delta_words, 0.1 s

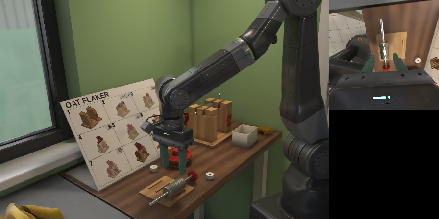R 7 406 758, 0 100 0, -74 0 67, 54. Base. Camera 503, -1 30 95, 100 5 0

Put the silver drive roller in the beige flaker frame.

R down 12 away 1 B500500500
